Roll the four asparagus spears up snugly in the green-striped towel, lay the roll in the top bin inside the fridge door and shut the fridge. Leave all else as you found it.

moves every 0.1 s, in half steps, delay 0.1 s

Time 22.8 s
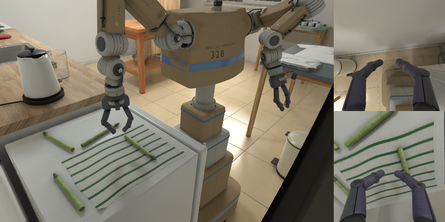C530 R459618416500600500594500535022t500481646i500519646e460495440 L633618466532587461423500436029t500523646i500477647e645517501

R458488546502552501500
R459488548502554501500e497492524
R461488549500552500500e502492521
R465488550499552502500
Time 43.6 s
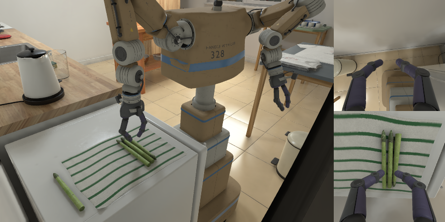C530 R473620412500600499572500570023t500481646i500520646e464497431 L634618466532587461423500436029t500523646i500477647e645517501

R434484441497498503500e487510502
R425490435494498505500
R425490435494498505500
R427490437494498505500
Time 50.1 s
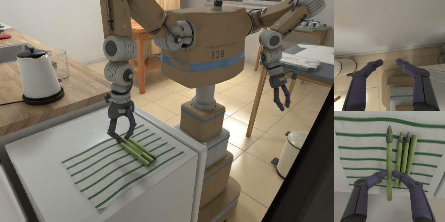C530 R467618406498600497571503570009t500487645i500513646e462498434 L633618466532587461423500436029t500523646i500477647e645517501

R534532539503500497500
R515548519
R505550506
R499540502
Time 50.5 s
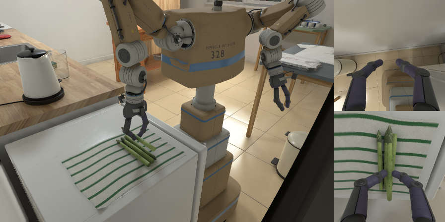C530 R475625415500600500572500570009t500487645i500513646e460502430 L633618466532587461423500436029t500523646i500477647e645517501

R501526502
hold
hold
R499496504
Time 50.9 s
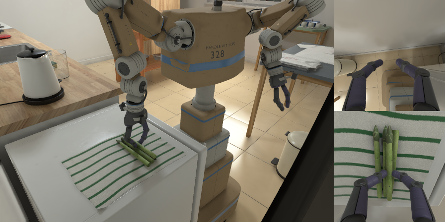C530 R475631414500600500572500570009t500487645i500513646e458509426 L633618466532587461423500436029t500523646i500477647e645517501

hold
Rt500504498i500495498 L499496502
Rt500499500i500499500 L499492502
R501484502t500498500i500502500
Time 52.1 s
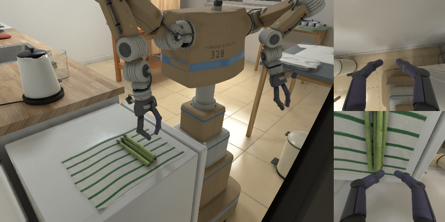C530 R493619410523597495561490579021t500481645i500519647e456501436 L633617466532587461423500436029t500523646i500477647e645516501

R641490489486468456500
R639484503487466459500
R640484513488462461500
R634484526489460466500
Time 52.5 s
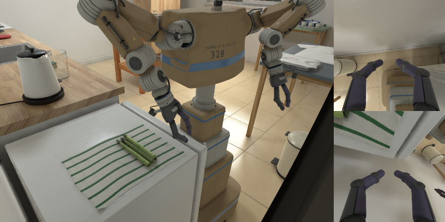C530 R524616408553585496535482592021t500481645i500519647e450515429 L633618466532587461423500436029t500523646i500477647e645516501

R631488538490458470500
R626490547489456474500
R614492552487456480500e533702464
R604494557484454485500
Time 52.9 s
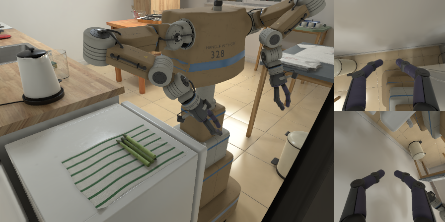C530 R549615415568573508504485599021t500481645i500519647e450543419 L633618466532587461423500436029t500523646i500477647e645516501

R603496567480448490500
R596500572474446495500
R587502573470444497500
R576504570465444498500e632524461
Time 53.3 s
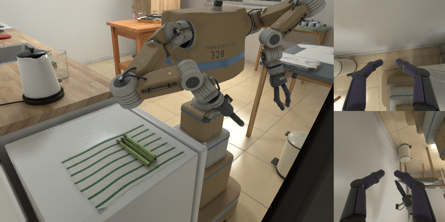C530 R572614430567570524463503593021t500481645i500519647e471575411 L634618466532587461423500436029t500523646i500477647e645516501

R565504565458442500500e628486460
R555504555451442503500e626458462
R547504545447440503500e624436467
R539504536444440505500e620414474
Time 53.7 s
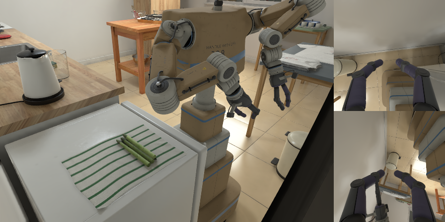C530 R586616442555579527428528564021t500481645i500519647e498575403 L633618466532587461423500436029t500523646i500477647e645516501

R530506525438438507500e624400490
R523506513433438510500e625384507
R519504499430440511500e618374524
R515500486428440512500e613362549
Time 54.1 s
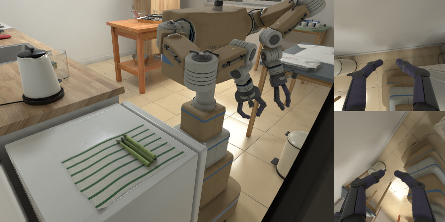C530 R592619446541591509409541508021t500481645i500519647e525555401 L634618466532587461423500436029t500523646i500477647e645516501

R510498474427440516500e604360572
R504496464425442520500e598384593
R500492456424444524500e590410607
R499490462438456520500e568438597
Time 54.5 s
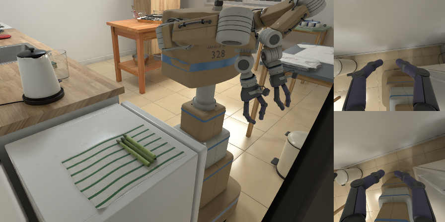C530 R594619438533591475415517450021t500481645i500519647e547527415 L634618466532587461423500436029t500523646i500477647e645516501

R497492480468478509500e532470553
hold
hold
hold
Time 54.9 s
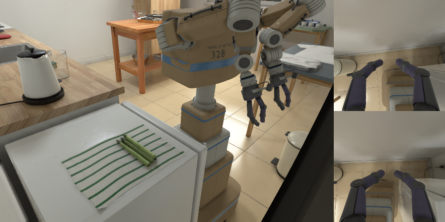C530 R594618434532586461423500436021t500481645i500519647e556518428 L634618466532587461423500436029t500523646i500477647e645516501

hold
hold
R497500503 L495498503
R496500501
hold
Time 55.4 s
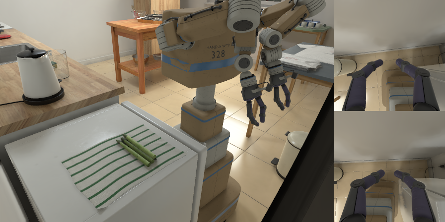C530 R593618434532586461423500436021t500481645i500519647e556519428 L633618467532587461423500436029t500523646i500477647e644516501

R498498501
hold
hold
B500501495
B500504484
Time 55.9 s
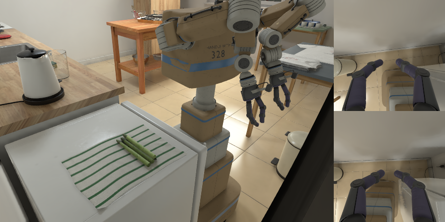C530 R593618434532586461423500436021t500481645i500519647e556519428 L633618466532587461423500436029t500523646i500477647e644516501

B499508472
L499496502 B499511461
B499513451
B499515442
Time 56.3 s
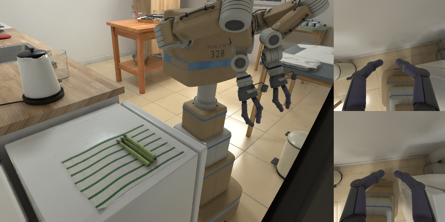C530 R589618433529586459418500442021t500481645i500519647e552519430 L631618463529587459418500442029t500523646i500477647e645516496

B499518433
B499520427
B499520425
B499521422
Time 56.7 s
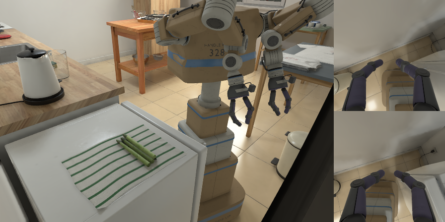C530 R576618433519586454408500462021t500481645i500519647e540519437 L624617452519587454408500462029t500523646i500477647e644516483

B499521421
B499520425
B499519428
B499518434
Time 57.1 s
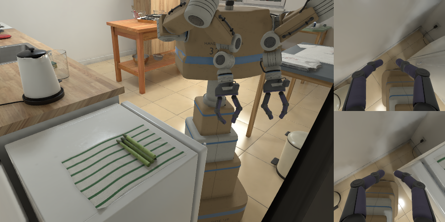C530 R562618435508586450401500484021t500481645i500519647e528519448 L613617444508587451401500484029t500523646i500477647e641516469

B499516439
B499514449
B499510461
B500508472
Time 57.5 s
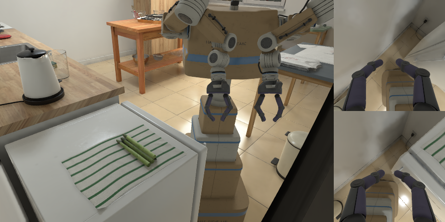C530 R553618439500586450400500501021t500481645i500519647e521519458 L605618439499587450400500501029t500523646i500477647e636516459

B500505483
B500502492
B502500491
B505499481
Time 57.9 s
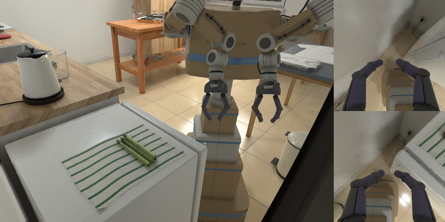C530 R550618441497586450400500505021t500481645i500519647e519519461 L602618438497587450400500505029t500523646i500477647e633516455

B509499468
B512499456
B514499446
B516499438
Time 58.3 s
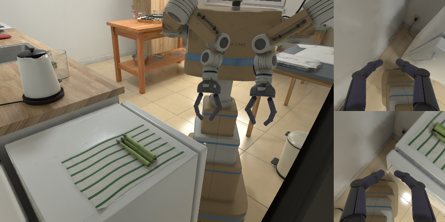C530 R540618440492586450401500516021t500481645i500519647e513519463 L592618431492587451401500516029t500523646i500477647e626516448

B518499431
B519498427
B521498423
B521498421
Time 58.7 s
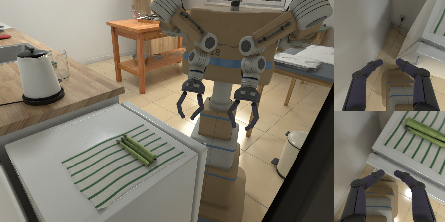C530 R521618442482586453407500536021t500481645i500519647e500519470 L569618423482587453407500536029t500523646i500477647e607516432

B521498420
B520498424
B519498429
B517498435
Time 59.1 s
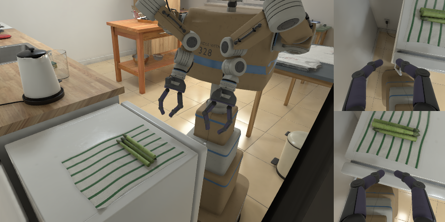C530 R501618449472587459417500556021t500481645i500519647e486519482 L543618420472587459417500556029t500523646i500477647e582516420

B515499443
B512499453
B509499463
B506500475
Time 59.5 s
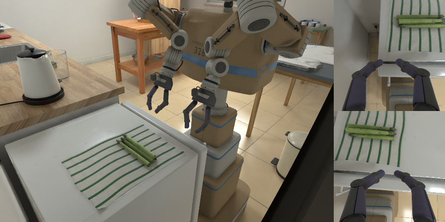C530 R488618456466587463427500568021t500481645i500519647e478519492 L526618421466587463427500568029t500523646i500477647e562516414

B504500487
hold
hold
hold
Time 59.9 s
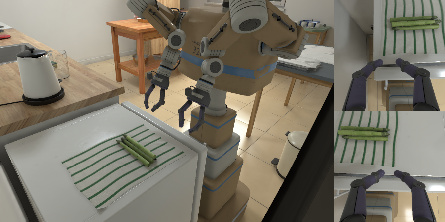C530 R485618459464586465430500571021t500481645i500519647e476519495 L521617421464587465430500571029t500523646i500477647e556516414

hold
hold
R487524486t500492501i500508500 L485524487t500504500i500496500
R477550471 L469552472
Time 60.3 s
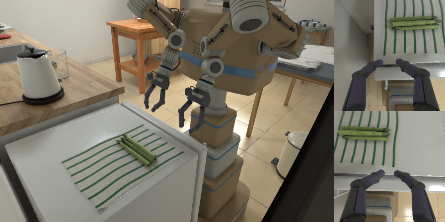C530 R485618458464586465430500571022t500481646i500519647e476519495 L521618421464587465430500571029t500523646i500477647e556516413

R475560466 L466562465
R478554469t500497500 L471556471
R483544479 L479546479e500552479
R489538488 L487538488e502552480
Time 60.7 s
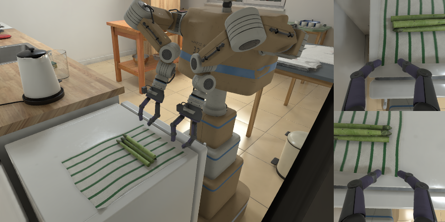C530 R479631451464587465430500572037t500473646i500526647e473530493 L513631414464587465430500571037t500527646i500474647e555528408

R495526496 L495526494e503540484
R500514500e491522504 L500514500e500524492
hold
L501500502
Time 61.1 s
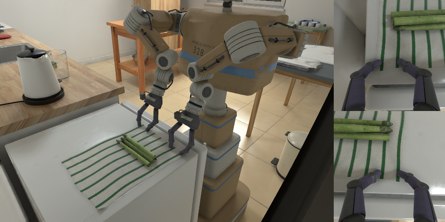C530 R478636450464586465430500571038t500473646i500527647e472536492 L512636413464586465430500571037t500527646i500474647e555536406

Li500499500
hold
Rt500505500i500495500 Lt500495500i500505500
R504500501 L499500504
R505500497t500505500 L496500505t500495500
R507500498t500505500i500495500 L498500506t500495500i500505500
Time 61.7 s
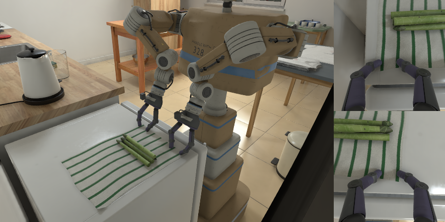C530 R478636449464586465430500571033t500475646i500524647e471536493 L512636413464586465430500571032t500524646i500475647e555536406

R507500498t500505500i500495500 L498500508t500495500i500505500
R505500497t500505500i500495500 L496500507t500495500i500505500
R505500497t500505500i500495500 L496500507t500495500i500505500
R507500498t500505500i500495500 L498500508t500495500i500505500
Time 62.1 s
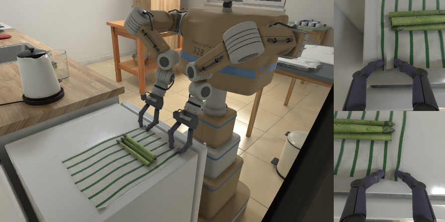C530 R479636448464586465430500571022t500481646i500519647e472536492 L511636414464586465430500571022t500519646i500480647e554536407

R506500500t500505500i500495500 L498500508t500495500i500505500
R506500500t500505500i500495500 L498500508t500495500i500505500
R507502498t500505500i500495500 L496500507t500495500i500505500
R507500498t500505500i500495500 Lt500495500i500505500
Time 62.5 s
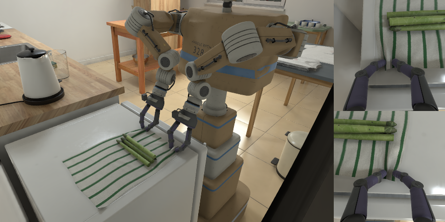C530 R480636447464586464430500571012t500486646i500514647e473537491 L510636415464586465430500571011t500513646i500485647e553536407

R504500499t500505500i500495500 L498500506t500495500i500505500
R504500499t500505500i500495500 L498500508t500495500i500505500
R504500499t500505500i500495500 L498502508t500495500i500505500
R504502501t500505500i500495500 L498502506t500494500i500506500
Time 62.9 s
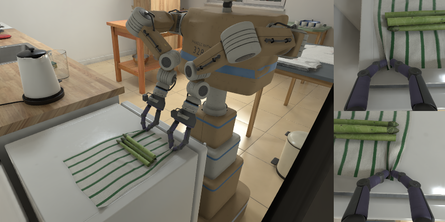C530 R481636446464586464430500571001t500492646i500509647e474537491 L509636416464586465430500571002t500508646i500489647e553536408

R504502501t500506500i500494500 Lt500494499i500507499
Rt500506499i500493499 L499502504t500493496i500512495
Rt500507497i500490496 Lt500482490i500527486
Rt500518490i500474486 Lt500474484i500538476
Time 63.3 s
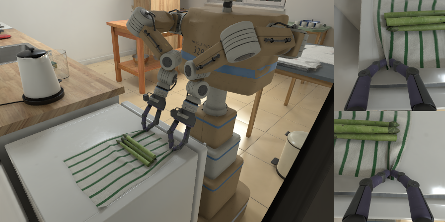C530 R481636446464586465430500571000t500494648i500510648e475537490 L509636416464586465430500571000t500506647i500489648e552536409

Rt500526484i500462476 Lt500472482i500540473
Rt500529481i500459471
R501498502503500497500 L503496505501500498500
R502486507506500493500 L502484513504500495500
R507474512509500490500i500459472 L504472522509500492500t500473483i500539474
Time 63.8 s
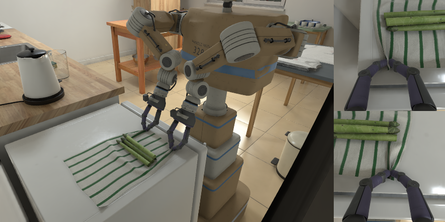C530 R481636446465587465430500571000t500494647i500509648e474537491 L509636416464587465430500571000t500505646i500489647e552536409

R518472524512500489500t500526485i500463477 L518470530512500489500t500479488i500532482
R530478532512500489500t500520489i500471484 L530478534512500487500t500485493i500524489
R536484535512500487500t500516492i500477489 L536484535512500487500t500486493i500522490
R532480532512500489500 L532482532512500489500
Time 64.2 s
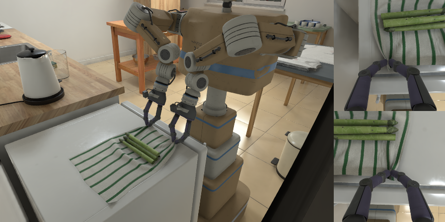C530 R484632450471592472430500571000t500494647i500509648e472532493 L512632422471591472430500571000t500505646i500489647e554532409

R519472520509500492500 L521474521507500492500
R503466503 L508466509504500495500
R486458485498500501500 L490458491500500500500
R472456473494500507500 L474456474494500505500
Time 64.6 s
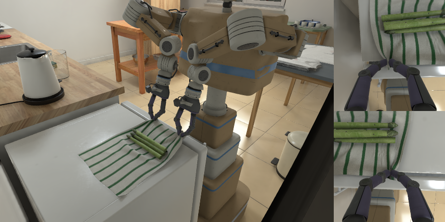C530 R489626454477595477430500571000t500494647i500509648e471528495 L517627426477594477430500572000t500506647i500490647e555527408

R463458464493500508500 L463458462491498508500
R458468459491500510500 L458466459491500510500
R455480456488500511500 L455478456491500510500
R455492456488500511500 L453490455488500511500
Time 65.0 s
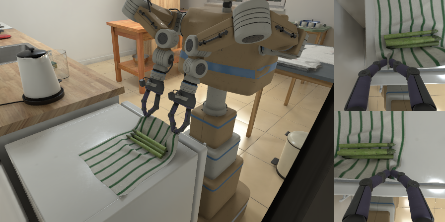C530 R482619448473593474430500571000t500494647i500509648e470523497 L510619420473592473430500571000t500506647i500490647e558523407

R455506456488500511500 L455504456488500513500
R457518461488500511500t500518491i500474487 L458516459488500513500t500483492i500525488
R464530465489500509500t500520489i500471484 L463528462489500509500t500481490i500528485e486528504
R471538471491500508500t500523487i500467480 L469538470491500508500t500478488i500532482
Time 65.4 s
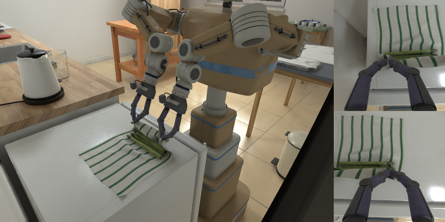C530 R472619438466588467430500571000t500494647i500509648e470526496 L500619410466588466430500571000t500506647i500490647e557526407

R477540479491500508500t500525485i500464477 L477540479493500508500t500476486i500535479
R484538485492500506500t500528483i500461474 L484538485493500508500t500474484i500538475
R489536488494500507500t500528482i500460472 L489538488494500507500t500477486i500534479
R492530491494500507500t500523487i500467480e497542495 L492532491494502505500t500483491i500526487e497542495
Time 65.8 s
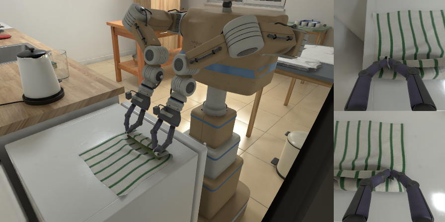C530 R465628431461583461430500571000t500494647i500509648e470535494 L493628403461583461430500571000t500505647i500489647e554533408

R497518497t500517491i500475487 L497518497t500486493i500522490e499526496
Rt500516492i500476488 L500504500499500502500e501512496
Rt500519490i500472485 Lt500484492i500525488
Rt500521488i500469482 Lt500481490i500528485
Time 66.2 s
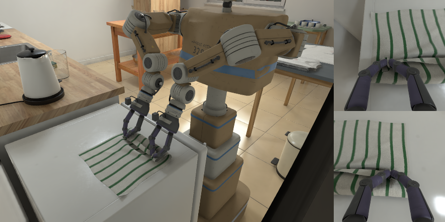C530 R463633430458581459430500571000t500494647i500509648e470540493 L491632402459581459430501572000t500505647i500489647e553538407

Rt500524486i500465478 Lt500478487i500533481
Rt500525485i500463477 Lt500477487i500534480
Rt500523486i500466479 Lt500479488i500532481
R503498503t500510493i500481489 L503496503t500492494i500518490
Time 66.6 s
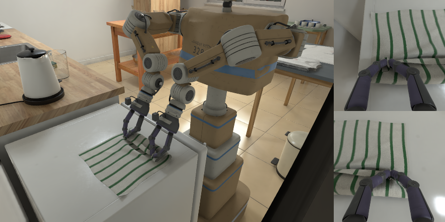C530 R463633430458581459430500571000t500495647i500509648e470540493 L491632402459581459430500571000t500505647i500489647e553538407

R503496503t500491499i500503497 Lt500510498i500498497
R503494503t500482500i500514499 L501496502t500518499i500487499
R500486500t500480501i500517500 L500488500499500502500t500519500i500484500
R495472496497500503500t500486500 L497470495497500503500t500513501
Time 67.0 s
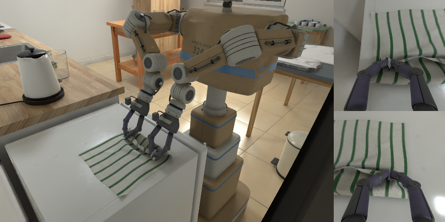C530 R464632430458581459430500571006t500488645i500511645e470539493 L491632402459581459430500571008t500513645i500489645e553538407

R484462489494498505500t500496500i500506500 L490460485494502505500t500504501i500495501
R467462478492492506500i500501500 L478464469494508507500
R449470468491488508500 L466470451493512508500e522500473
R436476461491486508500e470510525 L460476436493514510500t500499500e528510467
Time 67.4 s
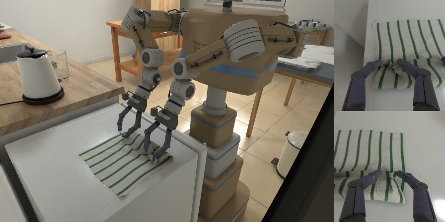C530 R460626427457579455428500570032t500475646i500524646e469536495 L488626398455579458432500573032t500525646i500476647e555534406

R429478457491484508500e465518527 L456476429493516510500e528520467
R429478458490482507500e470520525 L456478431493518510500e527524466
R439478466490484507500e475522522 L463480439493516508500e519518476
R468486482e486518513 L482486468e507512490
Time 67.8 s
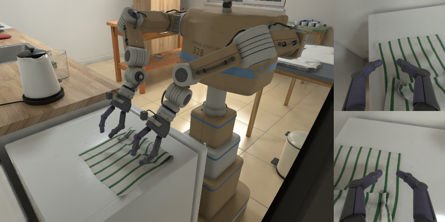C530 R445622417459573446421500561031t500476646i500524647e463538500 L479621383445573459440500580031t500524646i500476647e561537399

L496492493497502503500
hold
hold
R478522483497498503500t500497500i500503500 L480520482499502504500t500503500i500497500e493540502
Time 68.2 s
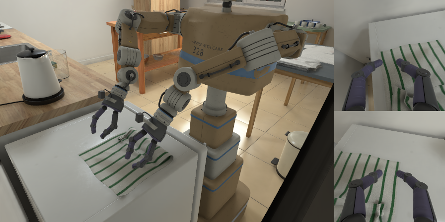C530 R441620415459571443419500558031t500476646i500524647e460539502 L476620379442571460443501582031t500524646i500476647e562538397

R455544462492496506500e510572486 L458544459495504509500e487572509
R446554455490496505500t500497500i500503500e520586483 L452556451493504510500t500503500i500497500
R450550463490496505500e531580480 L457550456493504508500
R466546473e540576478 L469544470496504507500
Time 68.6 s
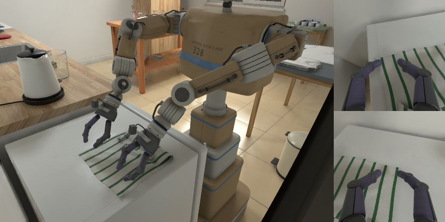C530 R433628408459568439418500557037t500473646i500526647e463550499 L469628372439567459445500583036t500527646i500474647e560549399

R482538484495498503500 L482538484e486568533
R495526494 L493526494e490552526
R502512501 L502514499
R503506505 L503504503
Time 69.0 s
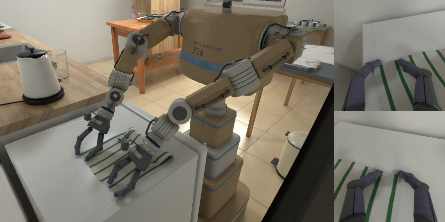C530 R427637403458565436417501555038t500473646i500527646e469562496 L463636367436565459446500584037t500527646i500473647e556561405

hold
hold
R503506505502500501500
hold
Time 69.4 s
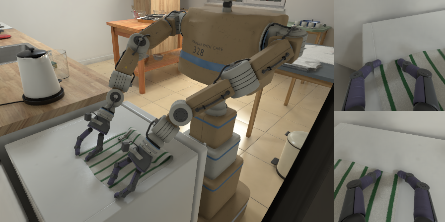C530 R427637403458564436417501555038t500472646i500527646e470563496 L463637367436565459446500584038t500527646i500473647e556562406

Ri500501501 L503500503
hold
Rt500504500i500496501 Lt500495500i500505500
R507504504 L501500504
Rt500505500i500495500 L500502506t500495500i500505500
R510504501t500505500i500494500 L500500508t500495500i500505500
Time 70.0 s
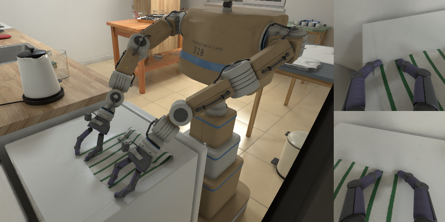C530 R427637403458564436417500555035t500474646i500526647e470563495 L463637367436564459446500584033t500525646i500475647e556563406

R511504499t500505500 L500500508t500495500i500505500
R510504501t500505500i500494500 L498500508t500495500i500506500
R510504503t500505500i500494499 L498500508t500495500i500506500
R510504501t500505500i500494499 L500500508t500495500i500506500
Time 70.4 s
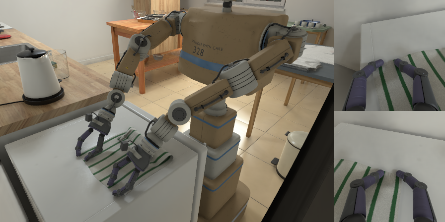C530 R428637402457564436417500555027t500480646i500523647e471563495 L462637368436565459446500584023t500519646i500480647e555563407

R510504501t500505500i500494499 L500500508t500495500i500506500
R510504503t500504500i500495500 L500500508t500495500i500506500
R508502502t500504500i500496500 L500500508t500495500i500506500
R508502502t500504500i500496500 L500500508t500495500i500506500
